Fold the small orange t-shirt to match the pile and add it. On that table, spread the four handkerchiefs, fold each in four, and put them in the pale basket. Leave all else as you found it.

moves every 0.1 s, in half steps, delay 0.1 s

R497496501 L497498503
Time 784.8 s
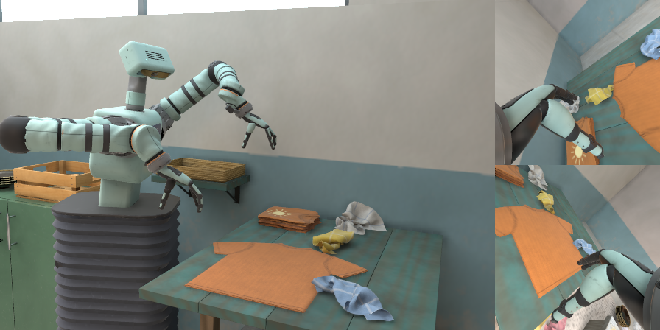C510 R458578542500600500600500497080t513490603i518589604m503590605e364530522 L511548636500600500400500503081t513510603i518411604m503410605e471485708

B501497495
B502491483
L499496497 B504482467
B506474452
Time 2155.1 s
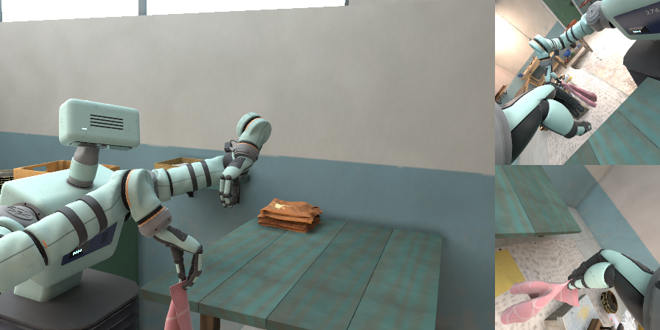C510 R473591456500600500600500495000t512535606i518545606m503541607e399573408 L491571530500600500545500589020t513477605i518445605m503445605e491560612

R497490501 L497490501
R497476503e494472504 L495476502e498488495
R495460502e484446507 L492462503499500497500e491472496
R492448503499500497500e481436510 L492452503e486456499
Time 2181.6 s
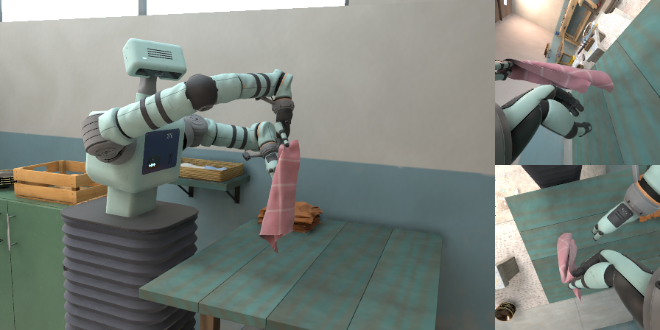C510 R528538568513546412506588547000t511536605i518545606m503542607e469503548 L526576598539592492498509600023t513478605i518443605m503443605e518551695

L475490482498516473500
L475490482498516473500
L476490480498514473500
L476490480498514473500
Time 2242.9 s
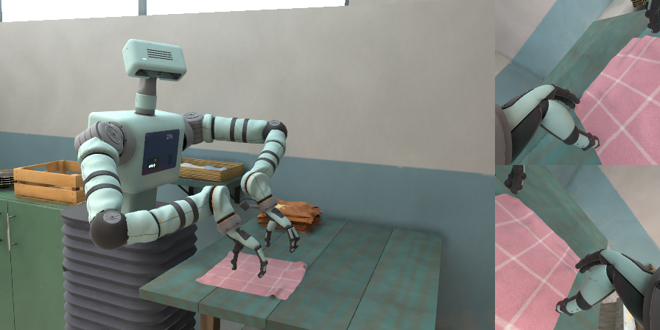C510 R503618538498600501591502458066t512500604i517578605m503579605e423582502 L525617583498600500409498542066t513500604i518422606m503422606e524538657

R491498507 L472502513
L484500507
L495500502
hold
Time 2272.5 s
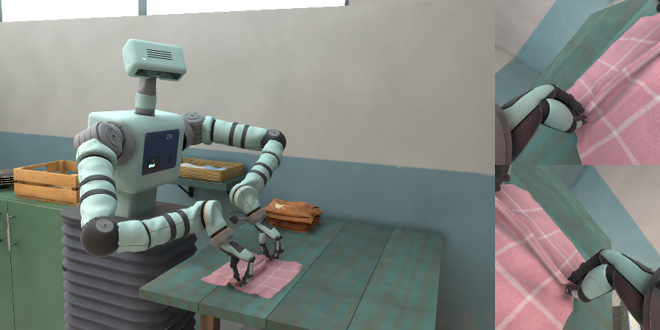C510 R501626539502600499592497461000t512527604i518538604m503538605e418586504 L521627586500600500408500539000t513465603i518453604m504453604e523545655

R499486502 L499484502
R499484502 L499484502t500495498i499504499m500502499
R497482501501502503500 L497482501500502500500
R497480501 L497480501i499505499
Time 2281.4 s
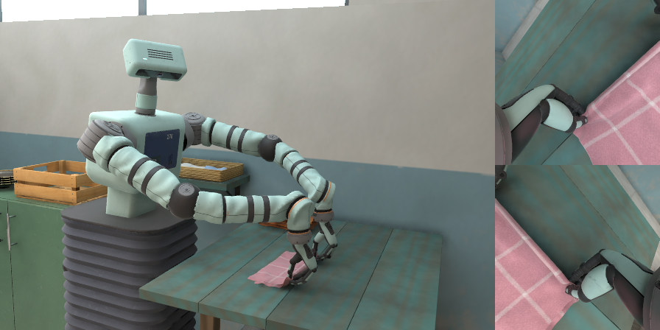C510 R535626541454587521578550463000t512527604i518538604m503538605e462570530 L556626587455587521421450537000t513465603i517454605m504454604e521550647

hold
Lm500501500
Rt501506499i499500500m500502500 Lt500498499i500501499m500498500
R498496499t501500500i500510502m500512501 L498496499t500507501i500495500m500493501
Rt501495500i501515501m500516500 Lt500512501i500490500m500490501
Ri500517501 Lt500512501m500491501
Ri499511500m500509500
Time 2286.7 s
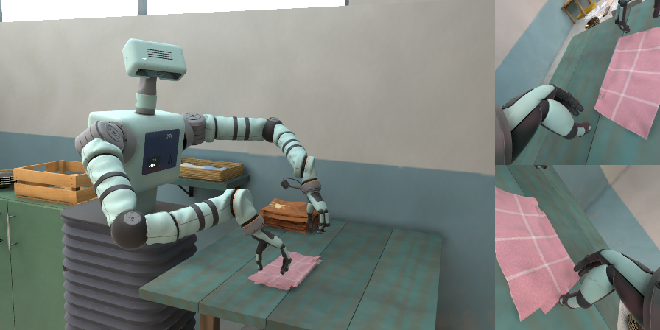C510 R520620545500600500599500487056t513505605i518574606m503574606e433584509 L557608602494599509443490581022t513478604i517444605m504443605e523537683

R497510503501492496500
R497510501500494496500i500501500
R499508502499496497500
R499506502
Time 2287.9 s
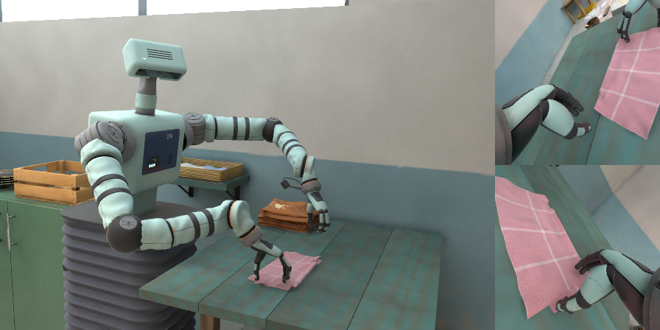C510 R519626545503600500600497493061t513502605i518576606m503576606e430586510 L557608602494599509443490581022t513478604i517444605m504443605e523537683

hold
R498498499
R498502499
R497506501
R497506501
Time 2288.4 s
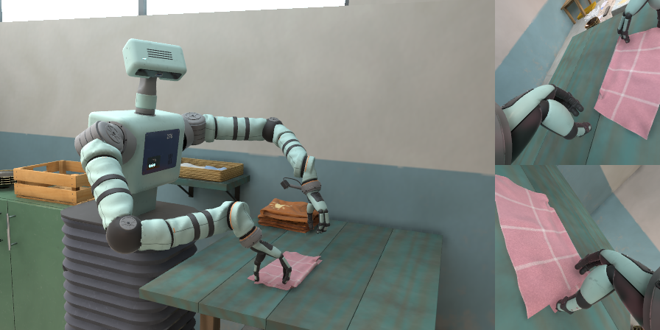C510 R519627545503600500600497493061t513502605i518576606m503576606e430586510 L557608602494599509443490581022t513478604i517444605m504443605e523537683

R497504501
R497502501
R498502499t500504500i500497500m501498499
Rt500509500i500494500m501497499
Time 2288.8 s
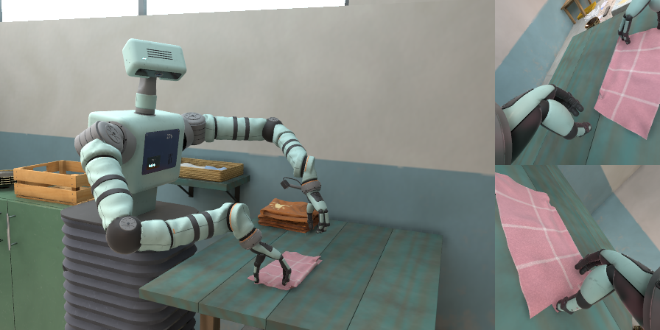C510 R519628545503600500600497493061t513502605i518576606m503575605e430587510 L557608602494599509443490581022t513478604i517444605m504443605e523537683

Rt500511500i500493500m500496499
Rt500509500m500497500
Rm500497500
Rt501502500
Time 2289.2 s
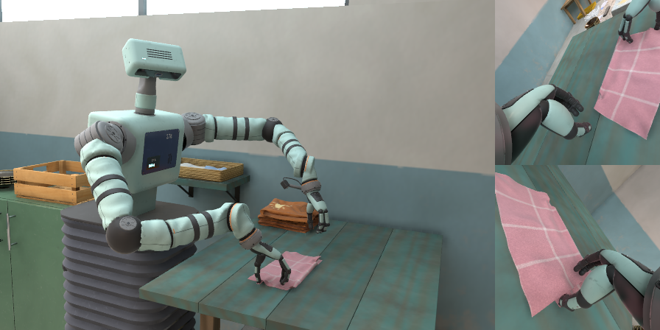C510 R519628545503600500600497493049t512509605i518569606m504571605e430586510 L557608602494599509443490581022t513478604i517444605m504443605e523537683

R499502502501504498500t500497500i500504500m500503500
R499502502501508498500t500491500i500510500m500509501
R497502501500508500500t501489500i500512500m500511501
R497502501500508500500t501488500m500508500
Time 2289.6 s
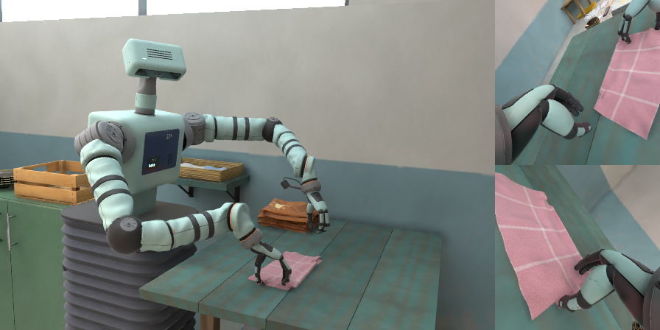C510 R520628545502600500599498489063t511503605i518578606m504578606e430587511 L557608602494599509443490581022t513478604i517444605m504443605e523537683

R497502501499508497500t502491499
R497502501499506497500t502494499
R496500500500504500500t502496499
hold
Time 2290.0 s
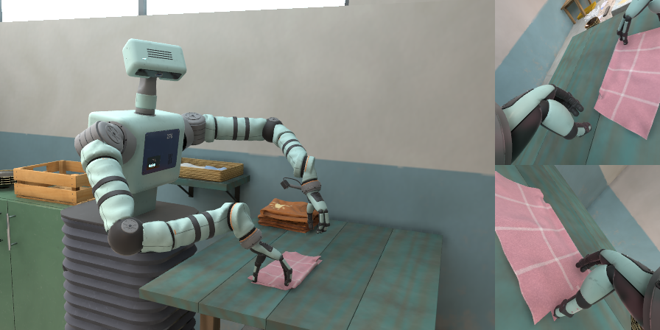C510 R519628546503600499599497484075t513494604i518582606m504582605e431588512 L557608602494599509443490581022t513478604i517444605m504443605e523537683

R497500501t501499500
hold
Rt501500500
Rt501501500
Rt501496499i500506499m500506500
R497500501500502500500t501494499i500507499m500509500
R497500503500504500500t501493498m500509499
R495500502500506500500m500506499
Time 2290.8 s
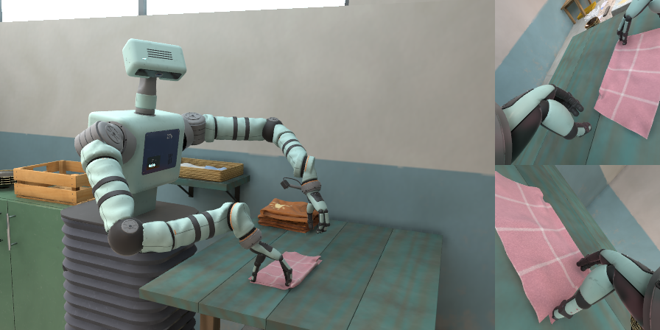C510 R519628546502600499599497483080t513490603i518588605m504588605e431589512 L557608602494599509443490581022t513478604i517444605m504443605e523537683

R495500502500506500500
R495498502501506498500
R495498502500504500500t500501500
R495498502500504500500m500499501
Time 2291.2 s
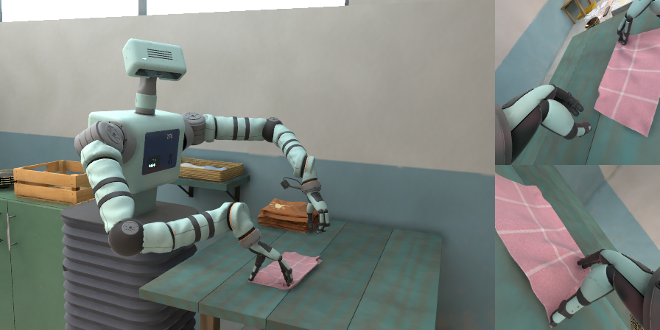C510 R519628546503600499598497479080t513487602i518589604m504592604e430590513 L557608602494599509443490581022t513478604i517444605m504443605e523537683

R497498503500504500500t500502501m500497501
Rt500502501
R497498501t500502501m500496501
Rt500502501m500496501
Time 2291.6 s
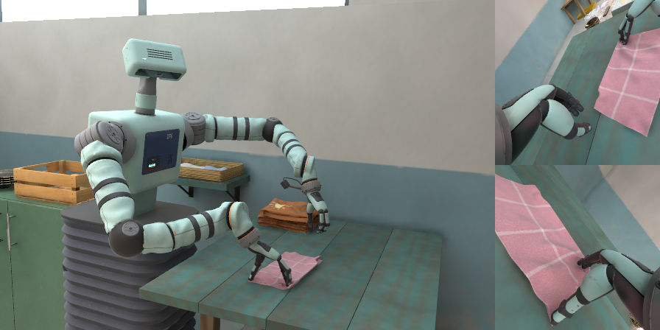C510 R518628547502600499597498477080t513488603i518589604m504591605e430590514 L557608602494599509443490581022t513478604i517444605m504443605e523537683

Rt501502501
Rt501502501m500496500
hold
R498498499t500503501 Lt500505500i500495500m500495500
R498492499 L498496499500502500500t500511500i500489500m500490500
R498486499 L498496499500504500500t500515500i500485500m500485500
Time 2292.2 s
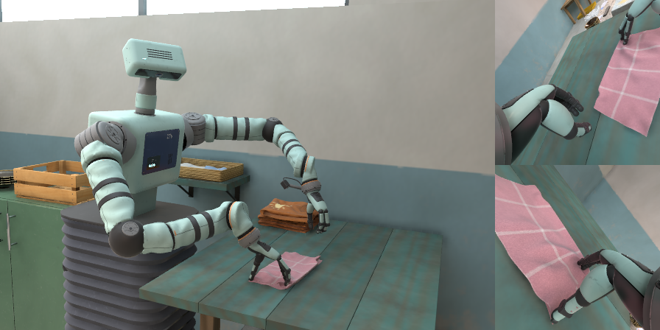C510 R518628547502600499597498477080t513490604i518589604m504587605e430590514 L557608602494599509443490582028t513480604i517441605m504440605e523537683

R498480499t500501500m500501500 L496496499500506500500t500518500i500483500m500483500
R498476499t500499500m500502500 L494498498500506500500
R497476501t500498499 L495498496500506500500t500507500
R497476501 L495496496500508500500
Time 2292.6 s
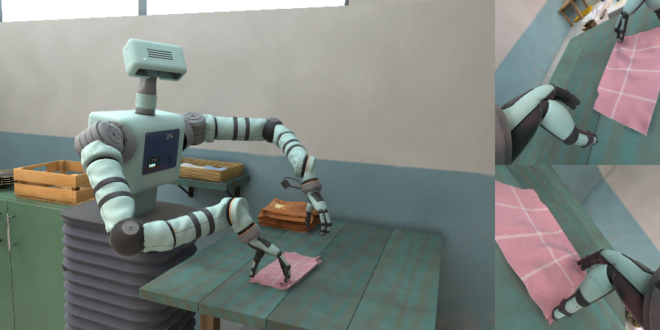C510 R518624546502600499597498477080t513492604i518589604m504588605e431589513 L557608601494599509447489584064t513499604i517423605m504422605e523538683

R496478499499500502500 L494496493498516499500
R493478497 L489498489498524499500
R484478496502498501500 L484502485498526499500
R477478493 L479502481496530499500
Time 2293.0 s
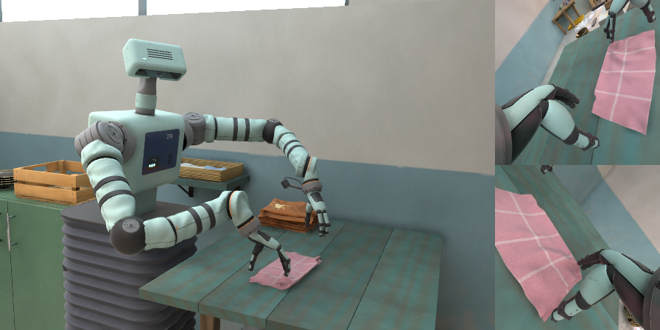C510 R517620546501600499597498477080t513490603i518589604m504588605e431587511 L555608599496600509459490591066t513500604i517422605m504421605e524540682

R471478491499498502500 L476502478496530499500
R467480491499498502500 L473504475498530499500
R466480489500498500500e479486477 L470504471498530499500
R466478489500498500500 L470506471496530499500
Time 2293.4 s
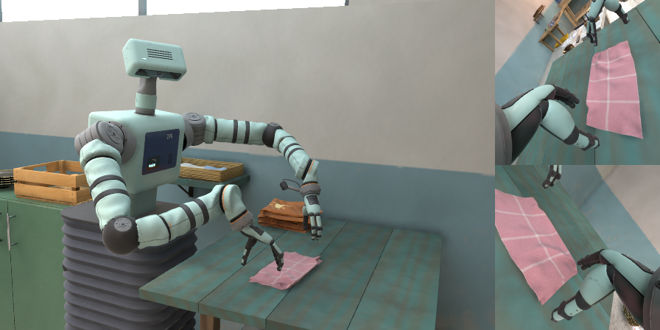C510 R511616544501600500598499479080t513490603i518589604m504588605e426586507 L550610594498600507481492598066t513500604i517422605m504421605e524543679

R466480489501498503500 L471506469496530499500
R466482489501496503500 L473508470498530499500
R468482490 L474506473497530501500
R469482490500496500500 L472508472496530500500
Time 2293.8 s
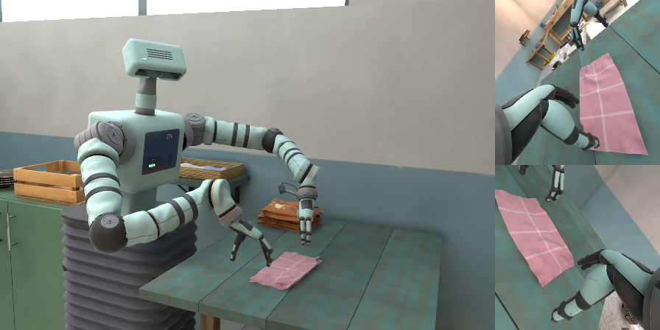C510 R504612541500600500598500481080t513490603i518589604m504588605e420583502 L544612587500600506505494600066t513500604i517422605m504421605e524549673

R471484491 L473508470496528500500
R469484490499496502500 L475508471497528501500e497518463
R470484488499496502500 L475510471497528501500
R470484488500496500500 L474510468498528499500
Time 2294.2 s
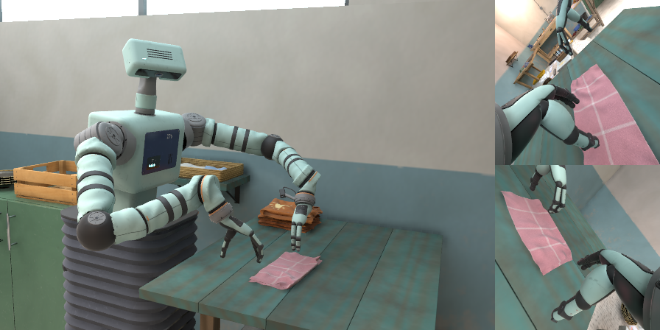C510 R497609539500600500599500484080t513490603i518589604m504588605e415580499 L539614580500600503527497596066t513500604i517422605m504421605e523553666

R470484488500496500500 L474512468498528499500
R472486489500496500500 L476510469497526501500
R476490491 L479508477497520501500
R485492494500498500500 L486504486498512499500
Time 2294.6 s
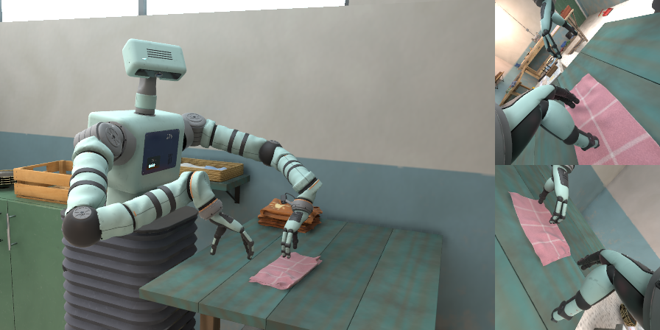C510 R491606536500600500599500487080t513490603i518589604m504588605e408577495 L534617573500600501547499588066t513500604i517422605m504421605e521558657

R494494500 L494500493
hold
hold
L499496504
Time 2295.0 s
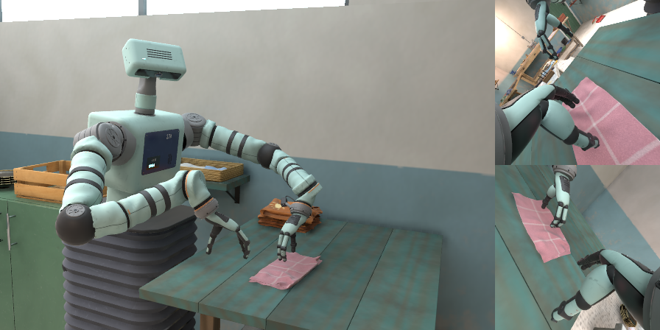C510 R490606535500600500599500488080t513490603i518589604m504588605e407576495 L533618571500600501550499587066t513500604i517422605m504421605e521558656

hold
hold
R499498502
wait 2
L499504502500502500500t500498500i500502500m500502500
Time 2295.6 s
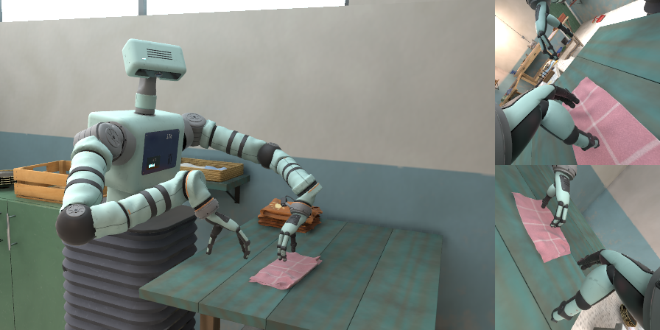C510 R490606535500600500599500488080t513490603i518589604m504588605e407577495 L533618571500600501550499587066t513500604i517422605m504421605e521558656

L501514503t500496501i500504501m500501500
L501520503500502500500t500492501i500506501m500503500
L501524503t500499500i501500500m500501500
L501522503t500502499i500498500
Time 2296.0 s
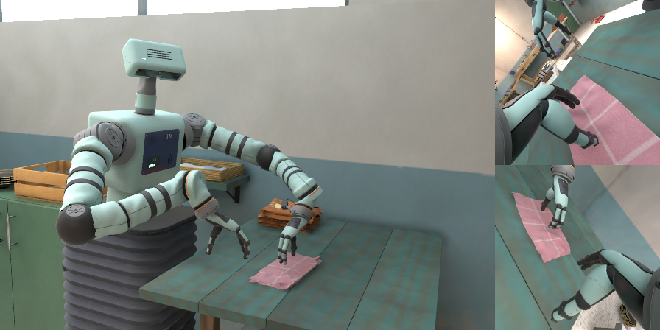C510 R490606535500600500599500488080t513490603i518589604m504588605e407577495 L533622571500600501551499586058t513495605i517426606m504423605e520561655

L499518502
L497516503i500499500
L497514503
L499510502
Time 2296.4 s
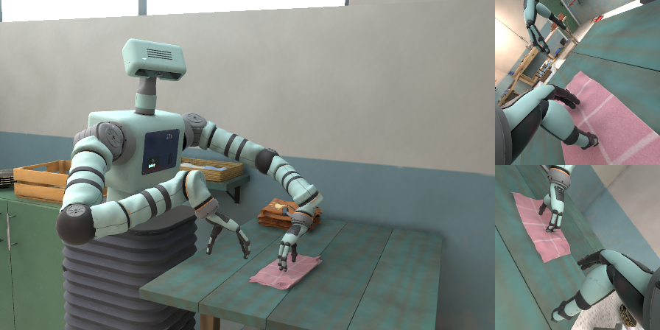C510 R490606535500600500599500488080t513490603i518589604m504588605e407577495 L533627571500600501551499586062t512498604i518424606m504424605e519564654

L499506502
L497504501
hold
L499502502501502498500
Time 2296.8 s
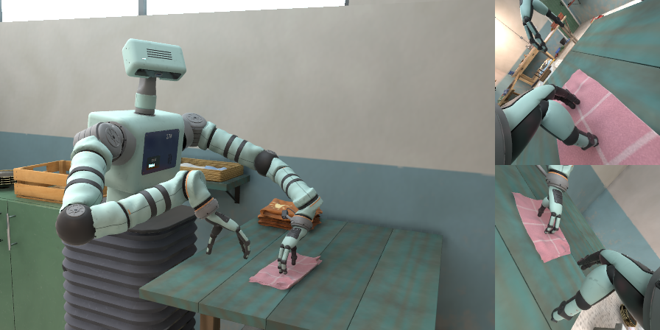C510 R490606535500600500599500488080t513490603i518589604m504588605e407577495 L533628571500600501551499586062t512498604i518424606m504424605e518565653

hold
hold
Lt500496501i500502500m500503501
Lt500490500i500507499m500509500
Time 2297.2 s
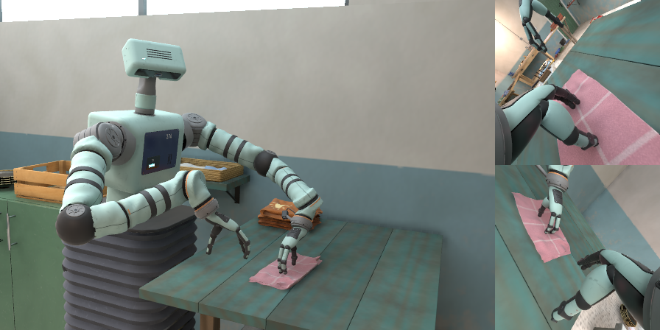C510 R490606535500600500599500488080t513490603i518589604m504588605e408577495 L533628571501600500552499586061t513497604i518424606m504424605e518565653

Lt500488500i500511500m500512500
L499502504t500499500i500501500m500501500
Lt501494500i500504500m500502500
Lt501490499i500507500m500503500
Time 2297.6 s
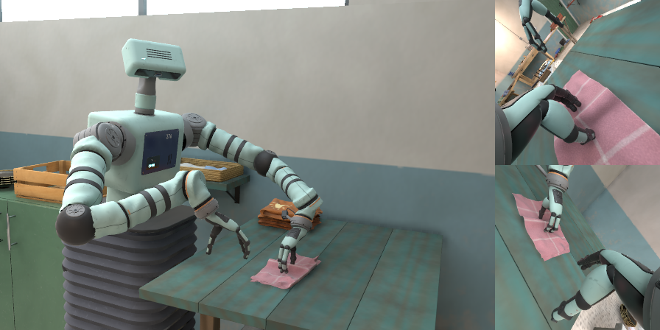C510 R490606535500600500599500488080t513490603i518589604m504588605e408577495 L533628571501600501552499586047t512490605i518430605m504431605e518565653

hold
Lt500492499i500507500m500504500
Lt500494499i500507499m500505500
hold
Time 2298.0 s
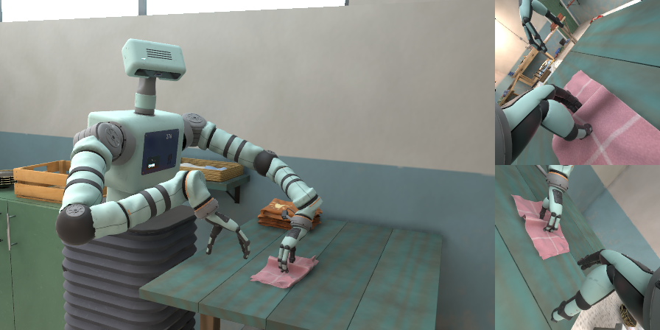C510 R490606535500600500599500488080t513490603i518589604m504588605e408577495 L533628571501600501552499586031t513479604i518437605m504436605e518565653

Lt500498500m500504500
Lt500501500i500502500
Lt500502501
hold
Li500500501
hold
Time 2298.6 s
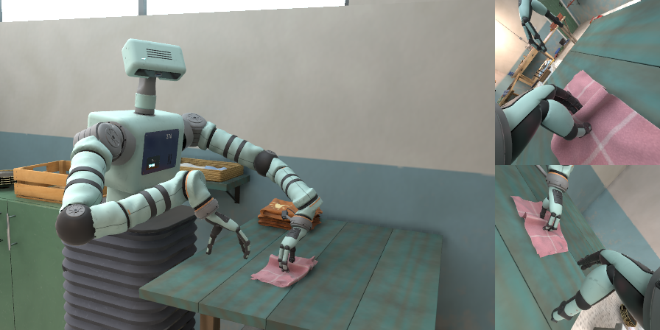C510 R490606535500600500599500488080t513490603i518589604m504588605e408577495 L533628571501600501552499586027t513479604i518440605m504440605e518565653

Lt500502500
L500502504500500500500t500501500m500501500
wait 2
Lt500499500i500502500m500501500
L499502504500500500500t500495499i500504499m500502500
Lt500492499i500506499m500503500
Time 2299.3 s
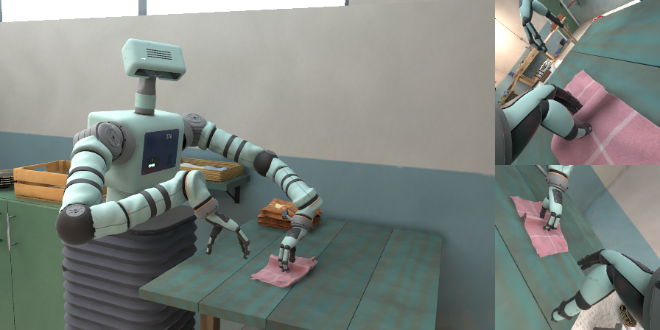C510 R490606535500600500599500488080t513490603i518589604m504588605e408577495 L533628571500600500552500586026t513479604i518440605m504441605e518565653

L500502504500500500500i500506499
Lt501494499i500505499m500503500
L499500504499500502500t501495499m500503500
Li500503500
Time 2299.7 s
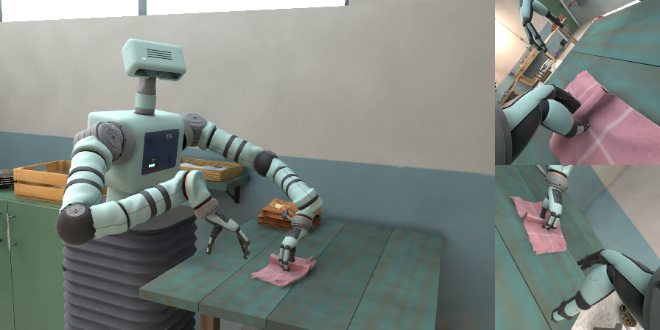C510 R490606535500600500599500488080t513490603i518589604m504588605e408577495 L533628572500600500552500586014t513472603i518446604m504445604e518565654

Li500503500m500502500
Lt500498500m500502500
Lt500498500i500502500m500502500
Lt500497500i500502500m500502500
Li500503500m500502500
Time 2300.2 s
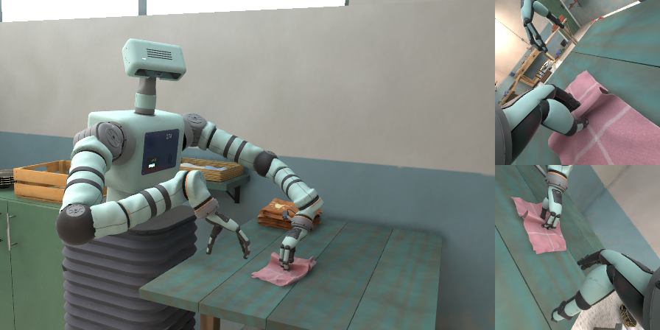C510 R490606535500600500599500488080t513490603i518589604m504588605e408577495 L533628571499600500552501586006t514468603i518450604m504449604e518565654

Lt500497499m500502500
Lt500497499i500503499m500502500
Lt500497499i500503499m500502500
hold
Lm500502500
L499500502
hold
Lt500497500
hold
Lt500496499i500502500
Li500503500m500502500
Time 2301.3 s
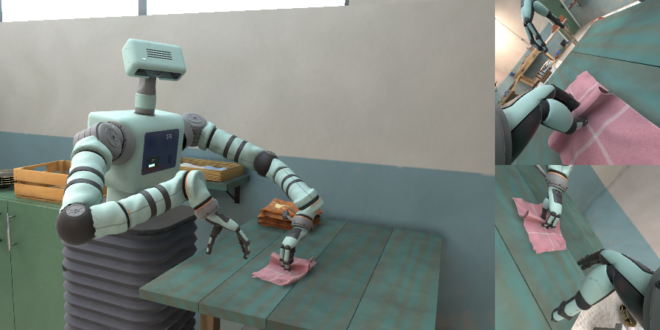C510 R490606535500600500599500488080t513490603i518589604m504588605e408577495 L534628572499600500552501586002t513466603i518452605m504451605e518565653

Li500504499
Lt500496499
Lm500502499
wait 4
L497498501501500498500
L497494501
L497492501
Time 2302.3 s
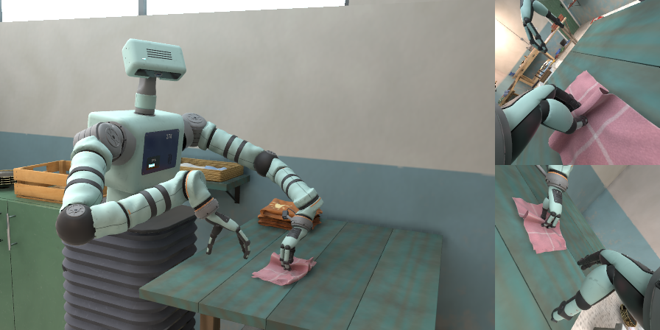C510 R490606535500600500599500488080t513490603i518589604m504588605e408577495 L534628571500600500551500586001t513466603i518453604m504452604e518565654

L497488501
L499486502t500496499m500502500
L499484504
L499482504500498500500
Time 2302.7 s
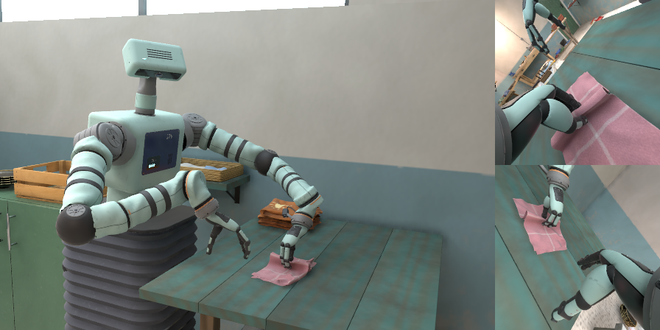C510 R490606535500600500599500488080t513490603i518589604m504588605e407577495 L533626571500600500552500586001t513466603i518453604m504452605e519564654

L499480502t500495498i499504499m500502499
L497478501e506484500
L497476501e506482502
L499472502
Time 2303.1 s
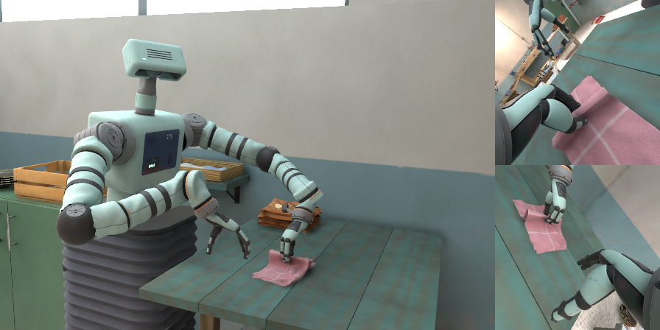C510 R490606535500600500599500488080t513490603i518589604m504588605e408577495 L533622571500600500551500586000t513466603i517453605m504453604e520560655

L499472504500498500500
L497476503
L497482501
L499490502
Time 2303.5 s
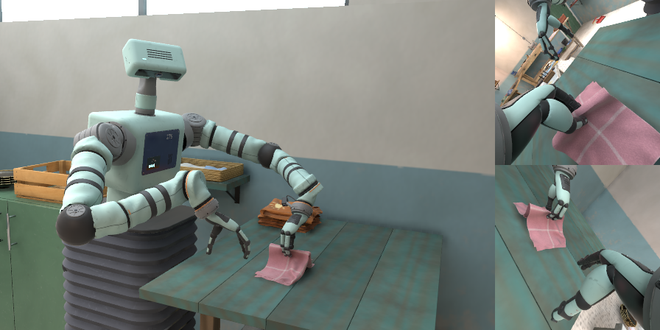C510 R490606535500600500599500488080t513490603i518589604m504588605e408577495 L533617571500600500550500587000t513466603i517453605m504453604e521558656

hold
hold
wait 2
L498488506
L501480509501498498500
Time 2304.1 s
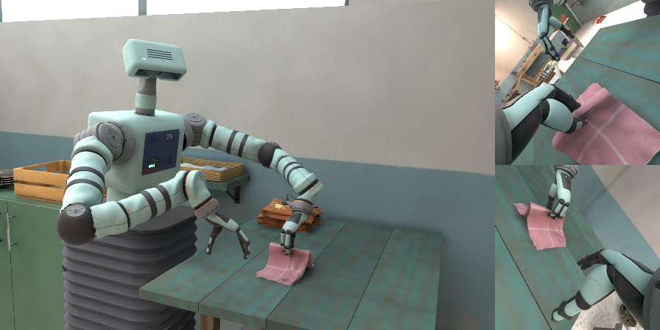C510 R490606535500600500599500488080t513490603i518589604m504588605e408577495 L533617572500600500550500587000t513466603i517453605m504453604e522557657

L501472513503496499500
L502464518503496499500
L504462519503496499500
L503466520504496500500
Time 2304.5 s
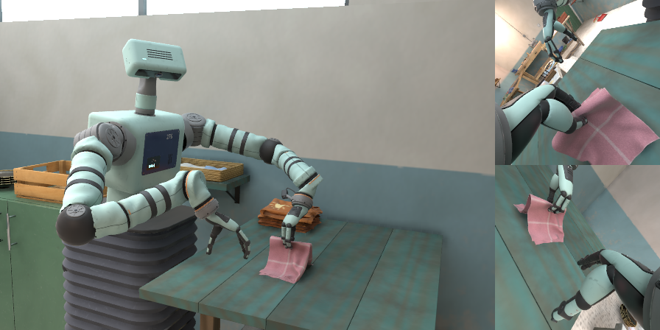C510 R490606535500600500599500488080t513490603i518589604m504588605e408577495 L534610574501600502548498588000t513466603i517453605m504453604e523552661

L503472520505496498500
L507474522
L505476526503498499500
L504478527505498498500
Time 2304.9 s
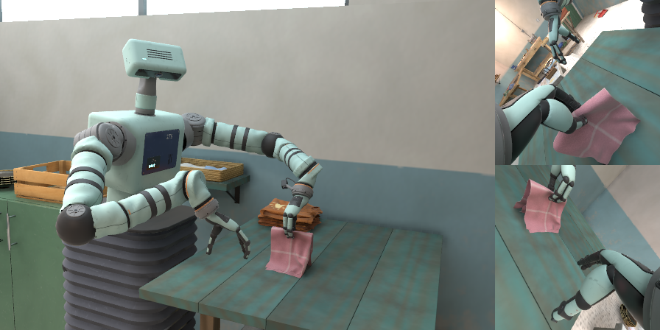C510 R490606535500600500599500488080t513490603i518589604m504588605e408577495 L536605579503600505545495589000t513466603i517453605m504453604e524548665

L506480528
L507482526504500500500
L508482529505498498500
L507482531505498498500e502478518
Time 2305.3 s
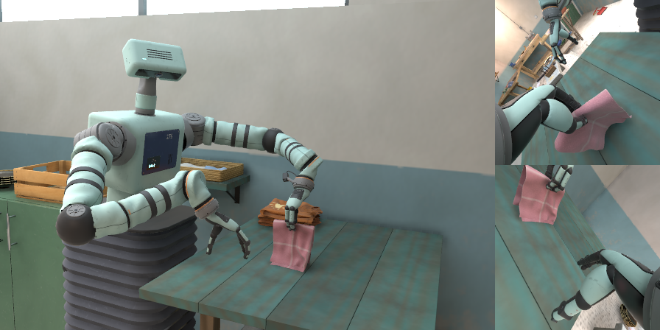C510 R490606535500600500599500488080t513490603i518589604m504588605e408577495 L537601585504600508544491589000t513466603i517453605m504453604e525544670

L507484533
L510484534505500498500
L510486536505498498500
L510488536505498498500
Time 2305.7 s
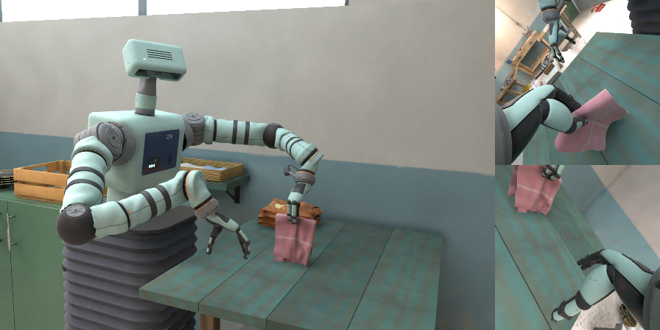C510 R490606535500600500599500488080t513490603i518589604m504588605e408577495 L540598592506599512543487589000t513466603i517453605m504453604e525541675

L511490539
L511490539504500500500
L509494531505500498500
L507496522
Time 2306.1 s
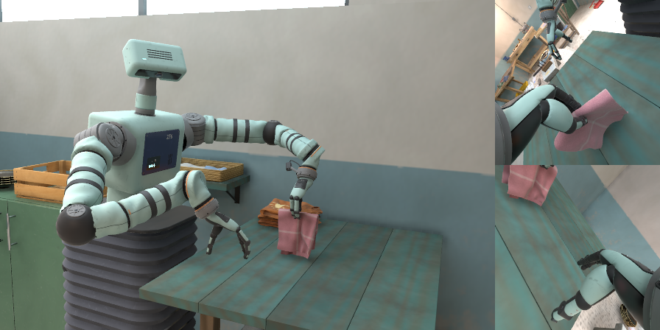C510 R490606535500600500599500488080t513490603i518589604m504588605e408577495 L542596601507599515542484589000t513466603i517453605m504453604e524539681

L502496511
hold
hold
L497498501
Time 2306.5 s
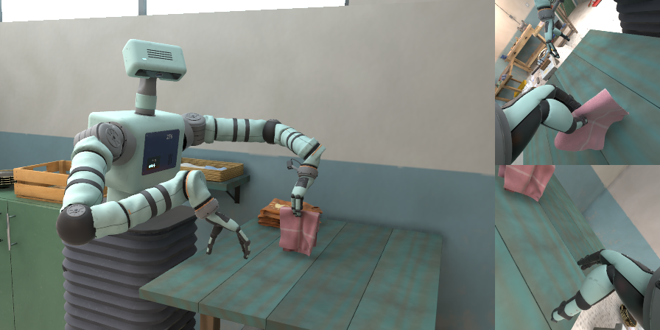C510 R490606535500600500599500488080t513490603i518589604m504588605e408577495 L543596603507599516542483589000t513466603i517453605m504453604e524539682

hold
hold
hold
hold
